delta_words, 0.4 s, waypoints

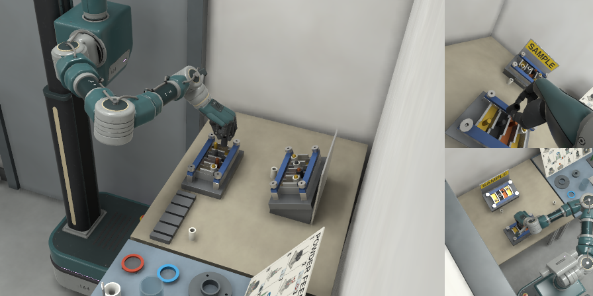R 59 1036 1348, 9 100 -2, 96 -10 -27, 7, tips 16 32 124, 16 62 125, 6 45 63, -10 43 56, -22 42 51. Base. Camera 1170, 3 63 78, 100 -5 0

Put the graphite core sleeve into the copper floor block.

R left 19 down 15 near 39 cw 4 tipleft 1 close 7t501509497i501491498m500500500r500500500l500500500 B500500500
